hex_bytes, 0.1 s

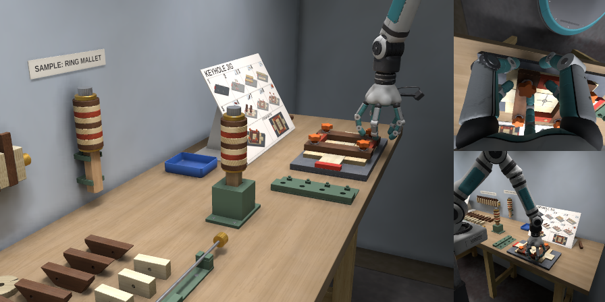R 459 400 1353, 0 100 0, -93 0 -36, 70, tips 0 -40 146, 39 -13 147, 24 33 147, -26 40 147, -39 -12 147. Base. Camera 1309, 0 32 95, 100 1 0

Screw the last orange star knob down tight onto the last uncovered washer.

7C08477F68017FD8D9A318008338007D48168007DF7E480180080080082C80B800800800800
